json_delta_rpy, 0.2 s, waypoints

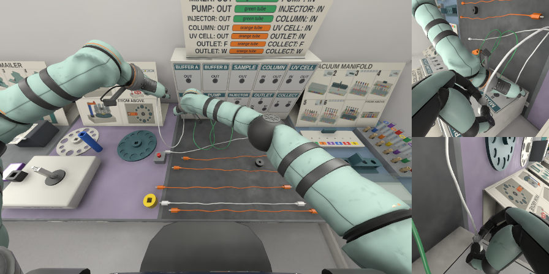R 659 112 919, 71 -18 -68, 0 97 -26, 4, tips 16 27 91, 16 48 92, 6 38 53. L 546 169 1098, 71 18 -68, 1 97 26, 4, tips 16 -27 91, 16 -48 92, 5 -38 52. Base. Head 0 46. Camera 125 2 1389, 62 0 -79, 0 -100 0

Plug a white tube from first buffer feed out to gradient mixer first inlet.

{"right": {"position": {"x": 4.2, "y": -0.5, "z": 0.0}, "grip": 0.00, "thumb": {"thumb_x": 0.8, "thumb_y": 8.0, "thumb_z": -4.0}, "index": {"index_x": 0.9, "index_y": -7.1, "index_z": -4.0}, "middle": {"middle_x": 0.0, "middle_y": -0.5, "middle_z": 0.5}}, "left": {"position": {"x": 0.0, "y": -0.3, "z": 0.1}, "grip": 0.00, "thumb": {"thumb_x": 0.6, "thumb_y": -8.2, "thumb_z": -3.1}, "index": {"index_x": 1.2, "index_y": 7.0, "index_z": -3.9}, "middle": {"middle_x": 0.0, "middle_y": 0.0, "middle_z": -0.1}}, "base": {"forward": 0.0, "left": 0.1, "turn_left": 0.0}}
